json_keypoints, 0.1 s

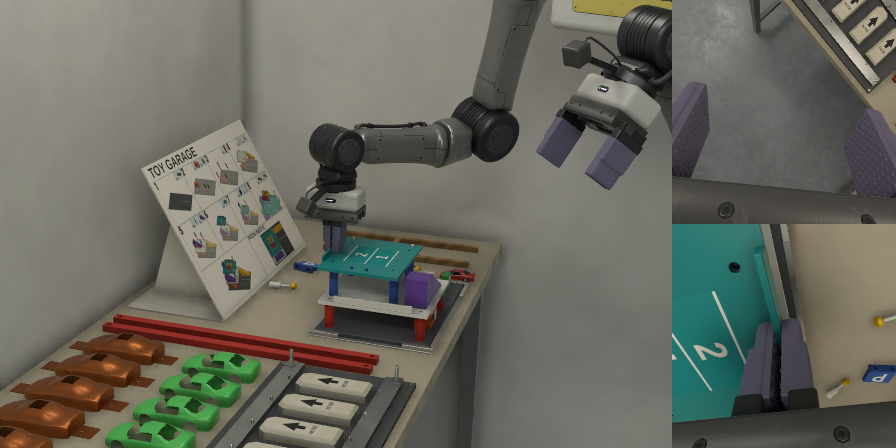R 351 -369 136, 0 0 -100, 51 -86 0, 3. L 466 198 421, 54 -19 -82, -34 -94 0, 94. Base. Camera 1451 893 724, -62 -72 -31, -76 65 2
{"right": {"points": [350.4, -368.5, 255.9, 345.0, -358.8, 135.8, 356.7, -378.6, 135.9]}, "left": {"points": [400.8, 221.0, 519.3, 446.3, 144.4, 420.7, 484.9, 251.7, 421.1]}, "base": [0.0, 0.0, 0.000]}

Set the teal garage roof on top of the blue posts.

{"right": {"points": [350.5, -368.7, 255.2, 345.3, -359.9, 135.2, 355.6, -377.1, 135.2]}, "base": [-0.1, 0.2, 0.000]}
